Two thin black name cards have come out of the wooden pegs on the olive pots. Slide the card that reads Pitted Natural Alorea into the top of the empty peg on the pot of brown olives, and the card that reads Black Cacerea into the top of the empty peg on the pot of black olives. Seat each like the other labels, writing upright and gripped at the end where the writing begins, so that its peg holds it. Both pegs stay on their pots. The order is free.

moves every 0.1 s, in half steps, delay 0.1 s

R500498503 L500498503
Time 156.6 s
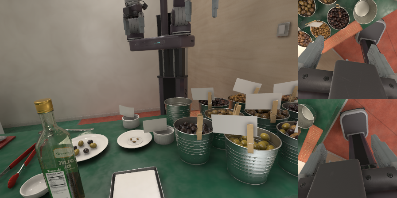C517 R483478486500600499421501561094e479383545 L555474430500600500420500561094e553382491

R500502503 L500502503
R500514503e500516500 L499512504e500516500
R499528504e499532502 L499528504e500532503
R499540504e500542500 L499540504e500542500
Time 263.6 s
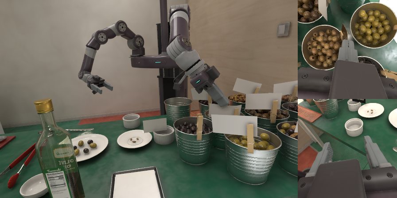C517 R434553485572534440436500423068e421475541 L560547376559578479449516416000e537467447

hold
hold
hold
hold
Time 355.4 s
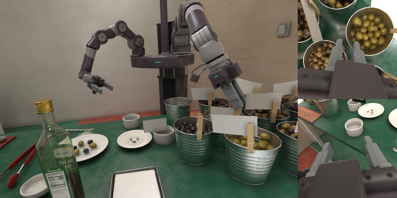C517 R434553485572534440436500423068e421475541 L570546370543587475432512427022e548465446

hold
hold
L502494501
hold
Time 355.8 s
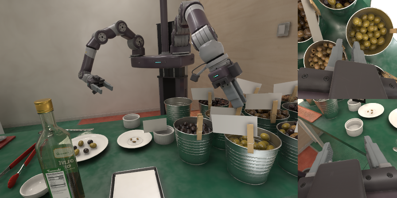C517 R434553485572534440436500423068e421475541 L570546370543587475432512427022e548465447

L500494503
L499494502
hold
L500496503
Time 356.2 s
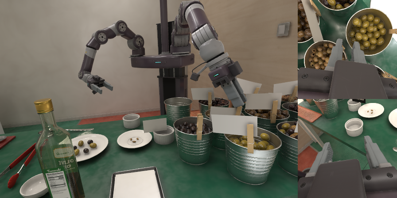C517 R434553485572534440436500423068e421475541 L570545370543587475432512427022e548464447

hold
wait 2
L497490503498496499500
L492484506497490497500
L485486511497480495500
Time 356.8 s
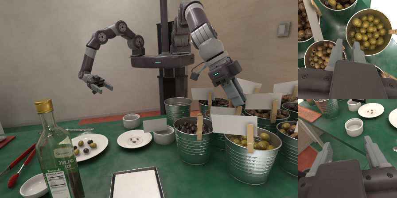C517 R434553485572534440436500423068e421475541 L569544370544587475434512426022e547464447

L480492514498474493500
L476496516497470492500
L476498516497470492500
L478502516498476493500
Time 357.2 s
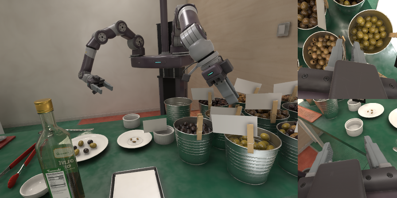C517 R434553485572534440436500423068e421475541 L565543372552584483451513414022e543468446

L485508514498482496500
L494514510498490496500
L498518509
L499518507
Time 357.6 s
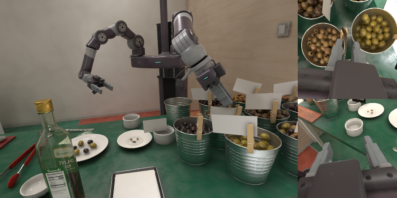C517 R434553485572534440436500423068e421475541 L562545374556582488461514409022e539474445

L499518507
hold
L500502503
L500498503
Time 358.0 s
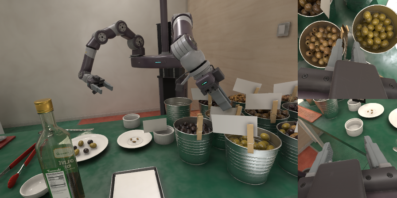C517 R434553485572534440436500423068e421475541 L562548375556582488461514409022e539476445

hold
hold
L500498503500500500478
hold
hold
